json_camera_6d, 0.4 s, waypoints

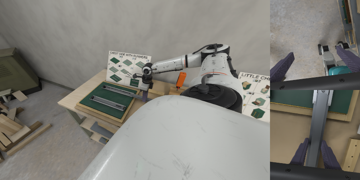R 79 67 715, 0 75 66, 38 -61 69, 37. L -348 258 28, 0 75 66, 53 -56 64, 128. Base. Head -58 41. Camera 1359, 0 -75 -66
{"right": {"position": [0.079, 0.067, 0.715], "rotation": [-0.923, -0.252, 0.289, 0.384, -0.608, 0.695], "gripper": 0.037}, "left": {"position": [-0.348, 0.258, 0.028], "rotation": [-0.848, -0.350, 0.398, 0.530, -0.559, 0.637], "gripper": 0.128}, "base": [0.000, 0.000, 0.000], "head": [-1.010, 0.720]}

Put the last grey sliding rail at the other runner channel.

{"right": {"position": [0.028, 0.052, 0.731], "rotation": [-0.924, -0.251, 0.288, 0.382, -0.610, 0.694], "gripper": 0.000}, "left": {"position": [-0.348, 0.258, 0.028], "rotation": [-0.848, -0.350, 0.399, 0.530, -0.559, 0.637], "gripper": 0.128}, "base": [0.000, 0.000, 0.000], "head": [-1.010, 0.720]}
